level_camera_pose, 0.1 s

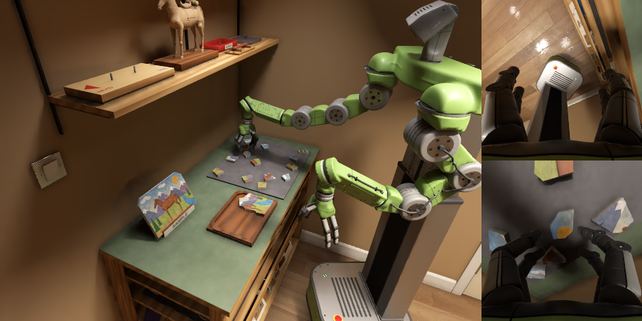R 40 816 1492, -1 100 4, -91 0 -41, 59, tips 18 -37 146, 18 37 147, -18 37 147, -18 -37 147. L 285 771 790, 0 100 0, -50 0 86, 126, tips 18 74 147, 18 -74 147, -18 -74 147, -18 74 147. Base. Camera 1680, 1 52 85, 100 -1 0
R510704623499600504409500459059t500500500i500500500m500500500r500500500 L571693447500600500450500586126t500500500i500500500m500500500r500500500 B500500500

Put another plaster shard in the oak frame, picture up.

R510706624498600505409500459058t500500501
